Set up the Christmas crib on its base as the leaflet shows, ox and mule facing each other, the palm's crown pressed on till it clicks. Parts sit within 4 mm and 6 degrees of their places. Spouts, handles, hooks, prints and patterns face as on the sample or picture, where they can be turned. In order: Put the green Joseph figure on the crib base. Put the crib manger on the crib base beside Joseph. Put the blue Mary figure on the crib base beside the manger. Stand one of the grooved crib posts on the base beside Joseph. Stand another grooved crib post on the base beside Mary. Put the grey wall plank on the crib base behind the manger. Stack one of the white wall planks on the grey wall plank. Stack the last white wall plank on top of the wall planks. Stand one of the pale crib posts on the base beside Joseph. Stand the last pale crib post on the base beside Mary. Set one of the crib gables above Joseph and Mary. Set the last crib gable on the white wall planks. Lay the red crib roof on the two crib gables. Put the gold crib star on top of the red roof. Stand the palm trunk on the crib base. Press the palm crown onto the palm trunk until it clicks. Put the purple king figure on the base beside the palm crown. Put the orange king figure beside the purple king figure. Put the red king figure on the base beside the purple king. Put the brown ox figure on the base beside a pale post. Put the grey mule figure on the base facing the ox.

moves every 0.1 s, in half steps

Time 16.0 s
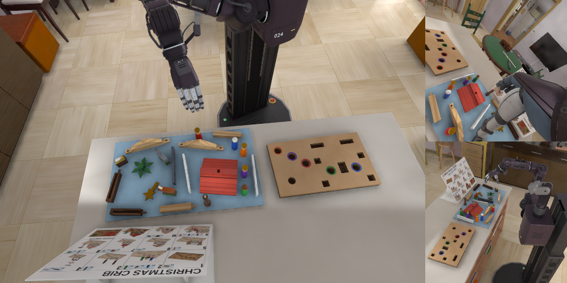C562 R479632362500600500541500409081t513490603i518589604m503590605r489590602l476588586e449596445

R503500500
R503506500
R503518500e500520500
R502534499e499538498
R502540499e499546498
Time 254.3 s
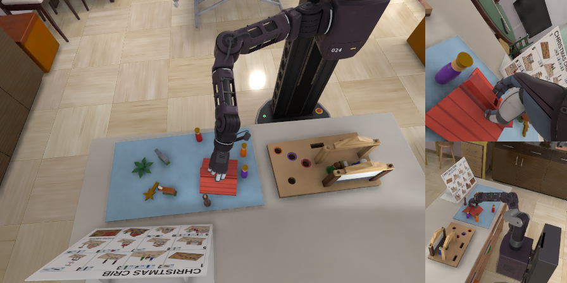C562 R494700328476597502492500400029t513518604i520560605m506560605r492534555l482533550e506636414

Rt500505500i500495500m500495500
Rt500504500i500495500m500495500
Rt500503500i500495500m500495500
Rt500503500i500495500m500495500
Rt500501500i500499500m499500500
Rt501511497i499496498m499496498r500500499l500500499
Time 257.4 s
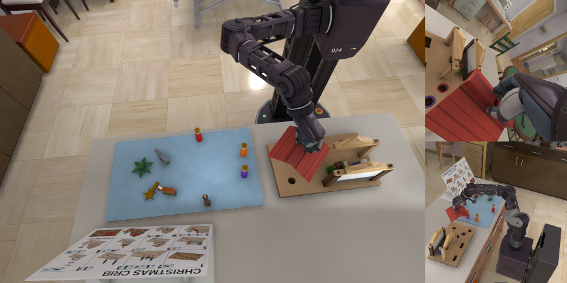C562 R558655330485597481578500438017t513524604i520553605m505554605r491536547l482535543e512620407

R585492503500462500500e527488463
R586492505502462499500e530490461
R585492503502462499500e531492462
R587492502499462498500e536492458
R587492502499462498500
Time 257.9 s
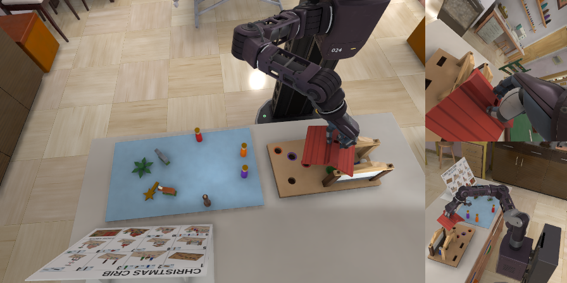C562 R583653331493597477596500472017t513524604i520553605m505554605r491536547l482535543e520617397

R588492504500462500500
R586494505500462500500
R585496503500462500500
R579502503500466500500e550504460
R569512503499470498500e545504466
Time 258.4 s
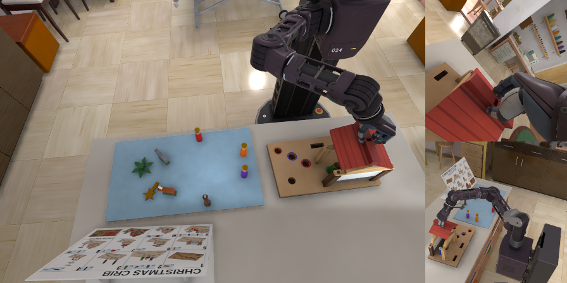C562 R604653331501597476600500504017t513524604i520553605m505554605r491536547l482535543e533617385

R547526504499478498500
R524534504
R510524502500496500500
hold
hold
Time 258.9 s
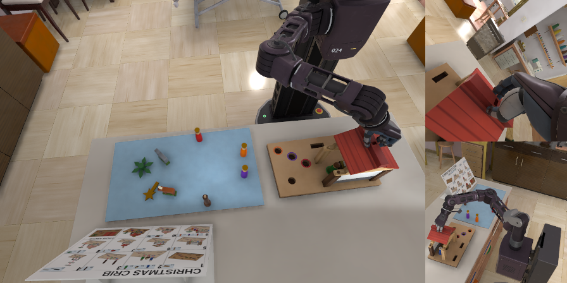C562 R609658332503597476599500512017t513524604i520553605m505554605r491536547l482535543e537620382

hold
Rm500488495l501498502
hold
hold
Rl501498502
hold
Rl501499501
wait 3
R501502502
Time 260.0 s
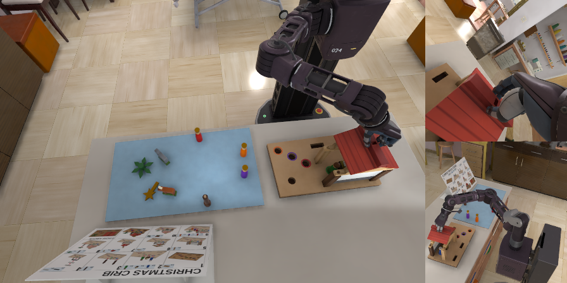C562 R609658332503597476599500512017t513524604i520553605m505554605r491536547l483532546e537620382

R503506503500502500500
R503508503
R501508504499502498500
R501510504
R503510503
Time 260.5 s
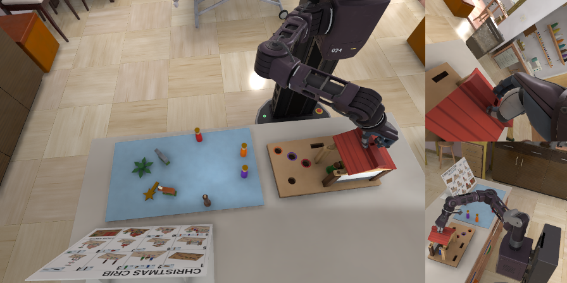C562 R609661332504597476599499511017t513524604i520553605m505554605r491536547l483532546e536621382

R503508503
R503508503
R501510502
R501510502
R501510502
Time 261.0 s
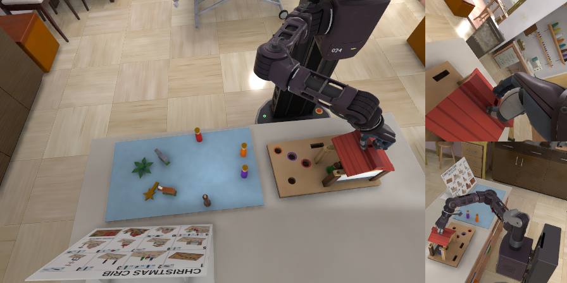C562 R609664332504597476599499511017t513524604i520553605m505554605r491536547l483532546e536623382

R503510503
R503512503
R501512502
R503498500
hold
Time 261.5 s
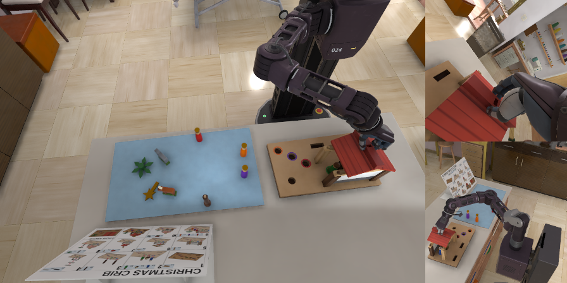C562 R609665332504597475599499511017t513524604i520553605m505553605r491536547l483532546e536624382

hold
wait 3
R501500502
R501504502
R501508502502502499500
R501510502
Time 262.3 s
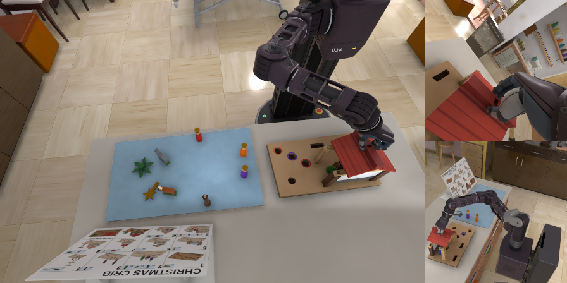C562 R609665332504597476599498510016t512524604i520553605m505553605r491536547l483532546e536624382

R501514502
R503518500
R503498500
hold
R502500499
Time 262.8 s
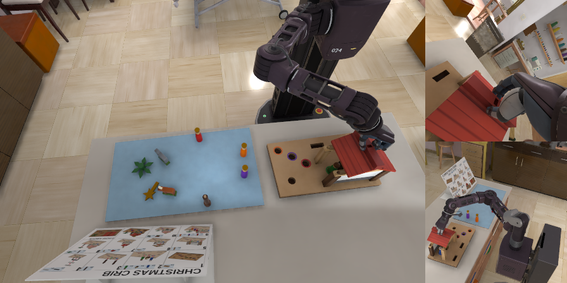C562 R609665332504597476600498510017t512524604i520553605m505553605r491536547l483532546e536624382

hold
R501500502
hold
R501496502
R501486502
R501476502
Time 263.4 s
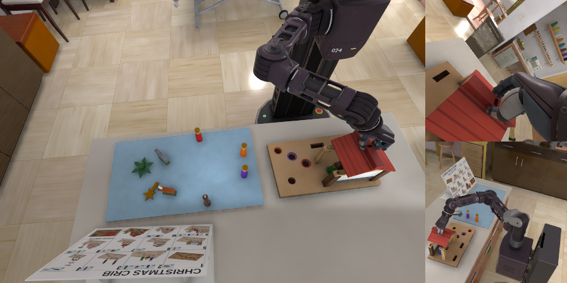C562 R609664332504597476600498510017t512524604i520553605m505554605r491536547l483532546e536624382

R503472503
R503478503
R503488503
hold
hold
hold
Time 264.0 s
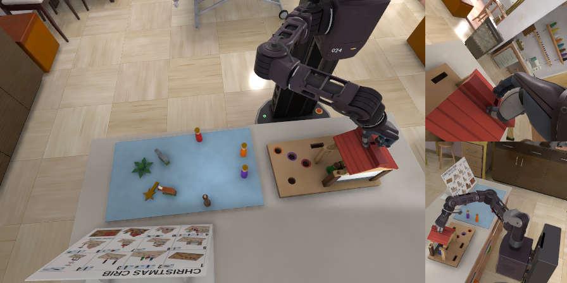C562 R609660332504597476600498510017t512524604i520553605m505554605r491536547l483532546e536622382

R503500500503500500500
R503504500506500501500
R503506500506500501500
R503508500506500501500
R503508500
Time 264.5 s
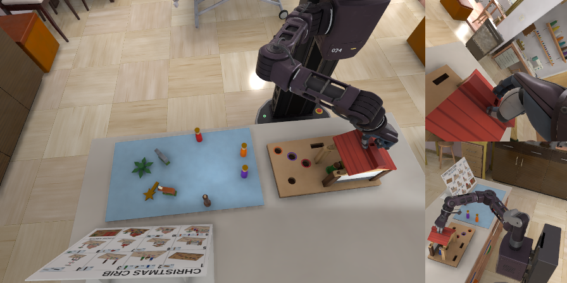C562 R609662332504598480600498510017t512524604i520553605m505554605r491536547l483532546e537623381

R503510503503500500500
R503510503
R501510502
R501510502
R501510502
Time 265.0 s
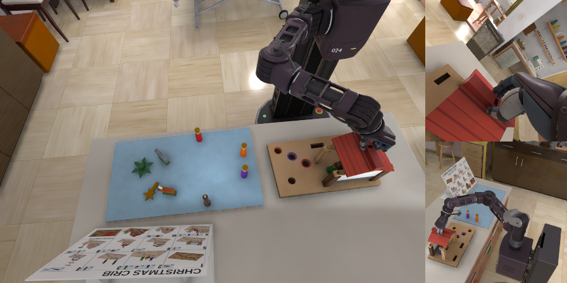C562 R609665332504598482600498510017t512524604i520553605m505554605r491536547l483532546e538625381

R503510503
R503510503
hold
R501502502
hold
R501500502
Rt503521492i498489496m499490496
Rt501508498i499496499m500496499
Rt500499500i500501500m500501500
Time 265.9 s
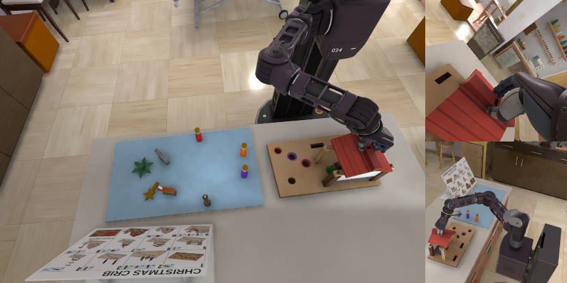C562 R609666332504598482600498510018t512524604i519553605m505554605r491536547l483532546e537626381

Rt500497500i500503500m500503500
R501502502t500496500i500505500m500505500
Rt500493500i500508500m500508500r500498502l500500501
Rm500506500r500498505l500500503
Rt501497500i500504500m500503500r500498505l500500502
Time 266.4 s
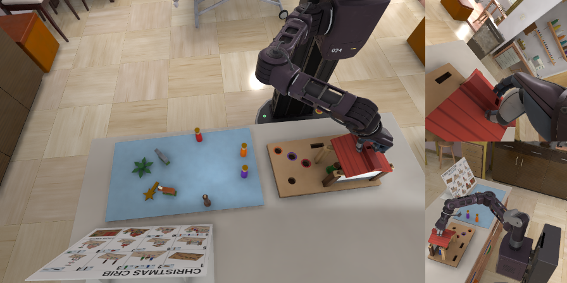C562 R609667332504598482600498510033t512516604i520562605m505562605r492534550l482532547e537626381

R501494502r500500503
R498474501r500500502l500500501e501484502
R493452501500502500500r500500502e498472507
R462450497501514502500e479474519
R426464491504530502500r500500502l500501501e458482534
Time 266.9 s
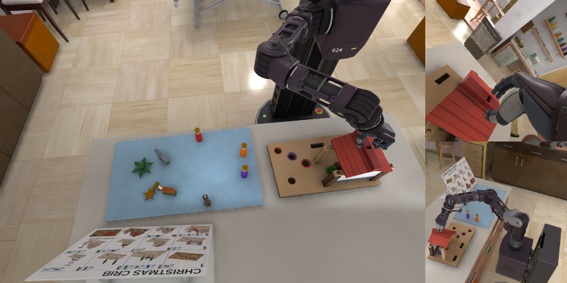C562 R604659331502598482600498503034t513516604i520562605m505562605r492534554l482532549e536622382

R399480486506538501500e447494540
R395490484507538499500e449500541
R398498485506538501500r500500501l500500501e453502540
R398500485506540501500e457504539
R395500484504540499500e460506540
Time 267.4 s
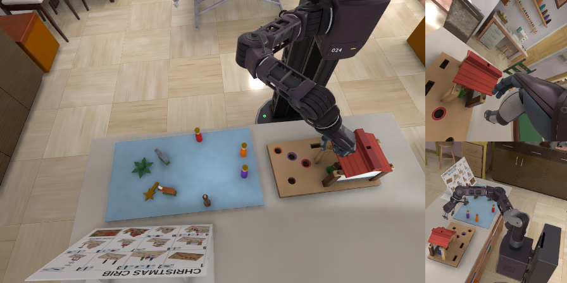C562 R579657327498599487596499471034t513516604i520562605m505562605r492534555l482533550e523621393

R396500486504540499500e466506535
R396500486506540498500e471506531
R398500485506538498500e477506526
R398500485504538499500e481508521
R398500485504540499500e484506518
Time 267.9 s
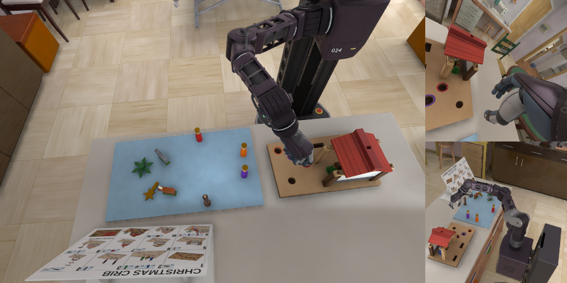C562 R549658322497600494578499437034t513516604i520562605m505562605r492534555l482532550e516623400

R396500486506540498500e488504514
R396500486505538496500e493502508
R398500485503538497500e497504503
R401500485503538497500e502502496
R413500488503532497500e507500492
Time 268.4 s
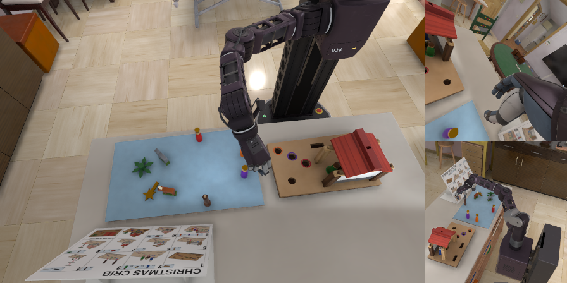C562 R522658317499600499552500414034t513516604i520562605m505562605r492534555l482532550e514624402

R431498491502526499500
R461498496500516500500
hold
hold
hold
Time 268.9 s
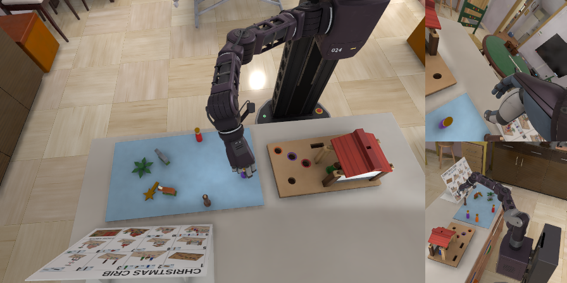C562 R515658316500600500543500410034t513516604i520562605m505562605r492534555l482532550e515624401

Ri500501500
Rt500495501i499507501m499494497
Rt500485501i497516501m499479483
Rt500477500i496522499m500477469
Rt500478498i495519497m501483465
Ri496511498
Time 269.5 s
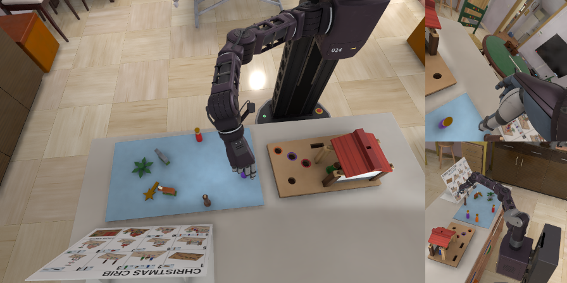C562 R515658316500600500543500410049t513499605i516581606m504540582r492534555l482532550e515624401

Ri497505499m500498487
Rm500499495
Rm500500497
B500498500
B500493500
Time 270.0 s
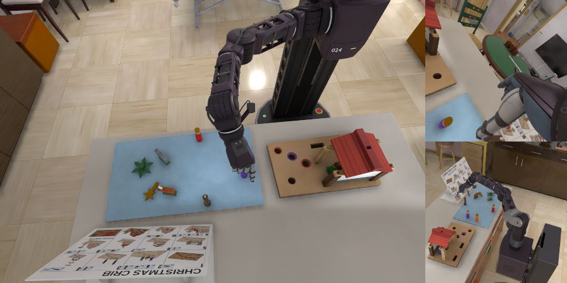C562 R515658316500600500543500410061t513490603i513588604m505537563r492534555l482532550e515624401

B500485500
B500476500
B500468500
B500461501
B500455501
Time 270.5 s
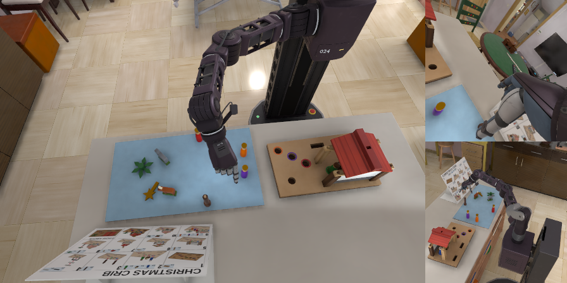C562 R501658315500600500544500410061t513490603i513588604m505537563r492534555l482532550e502624400

R503498500 B500450501
B500445501
B500442501
B500441500
B500440500
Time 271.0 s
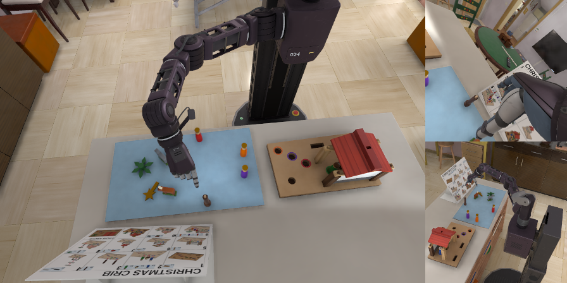C562 R472658313500600500544500410061t513490603i513588604m505537563r492534555l482532550e473624397

B500441501
B500443501
B500446501
B501450500
B501455500
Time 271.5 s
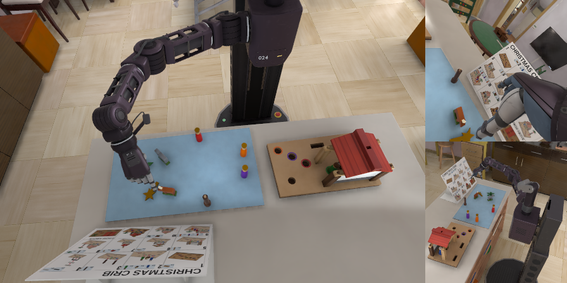C562 R443658310500600500544500410061t513490603i513588604m505537563r492534555l482532550e443624394

B500461500
B500469501
B500477501
B500485500
hold
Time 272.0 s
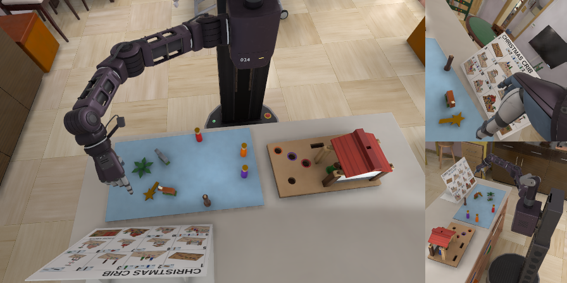C562 R428658308500600500544500410061t513490603i513588604m505537563r492534555l482532550e428624393

R503498503
hold
hold
hold
hold
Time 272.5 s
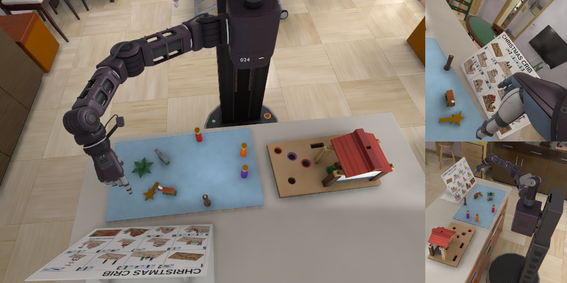C562 R428658309500600500544500410061t513490603i513588604m505537563r492534555l482532550e428624393

hold
R503528503t500516501i500489501
R501560504t500517501i500488501
R498590507500502500500t500515501i500487501
R498602507t500513500i500489500
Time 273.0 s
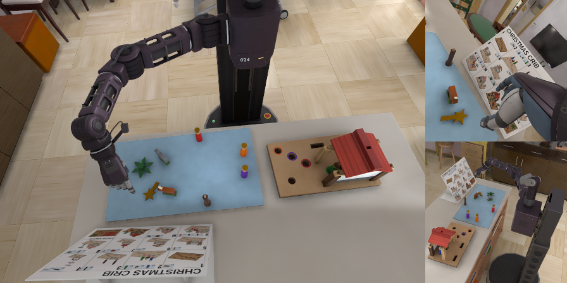C562 R427666309500600500544500410041t513504604i513577605m505537563r492534555l482532550e426629394

R499606506t500507500i500488500
R501606504t500507500i500489500e499540496
R501600504i500495500e504536492
R500592503i500497500
R500572503t500503500
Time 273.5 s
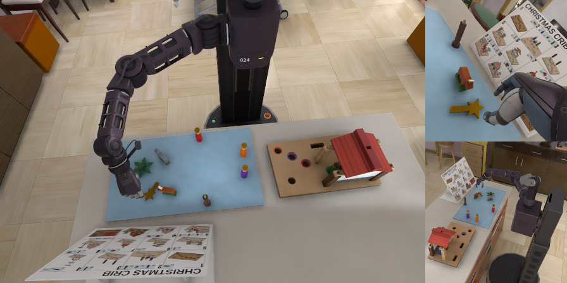C562 R427694310500600500543500410024t513514605i513564606m505537563r492534555l482532550e426639394

R501554502i500494499
R504528502t501511498i501487497m500500498r500500498l501501498
R504510502t500501500i500501500m500499500r500501500l501500500
Ri500504501r500500501
Rm500500501r500500501l500500501
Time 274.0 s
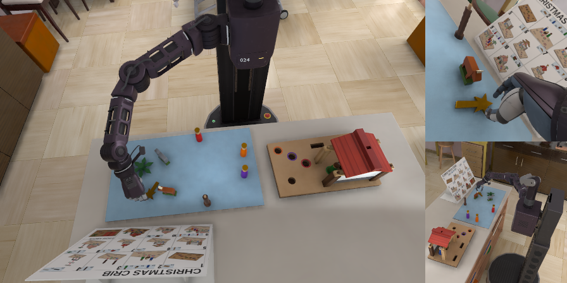C562 R427704310500600500543500410017t513519604i513560605m505536562r492534555l483533550e427643393

R501500502
R501514502500502500500
R503528500
R503530500502502499500
R504524502
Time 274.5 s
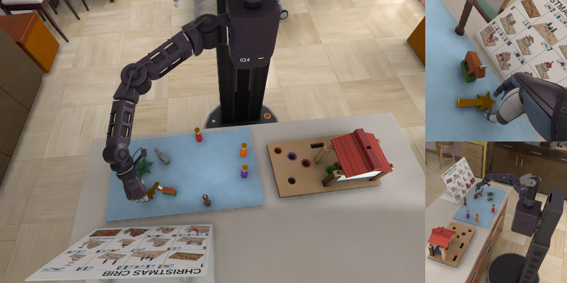C562 R427708310500600500542500409020t513517605i513562606m505537562r492534556l482533550e428645392

R503512503
hold
Ri500501500
hold
Rt500506500i500495500
Rt500505500
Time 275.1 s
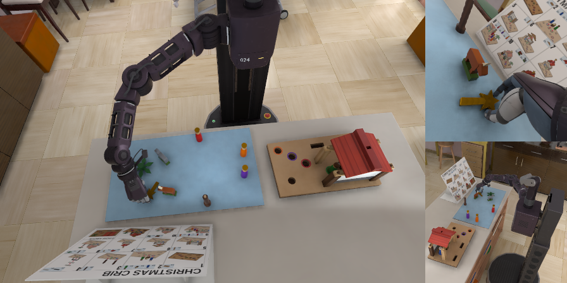C562 R427710310501600500542500409019t513518605i513562605m505537562r492534556l482533550e428646392

Rt500505500
Rt500505500i500494500
Ri500494500
R501502502t500504500i500493500
Rt500500499i500496499
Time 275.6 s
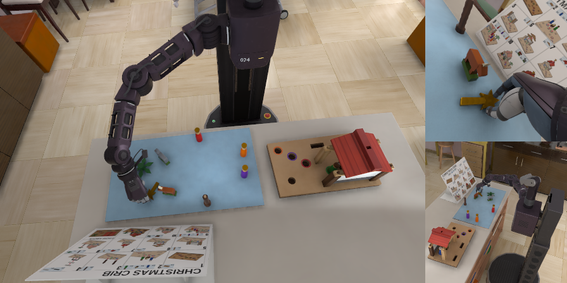C562 R427710310501600500542500409011t513524605i512557606m505537562r492534556l482533550e428646391

Rt500507498i501490497m500500499r500500499l500500499
Rt501514496i502484495m500500497r500500497l500500498
Rt502519494i503481493
R503496503i503482494m500500497l501500498
R503474503501500502500m500500497r500500498l501500498
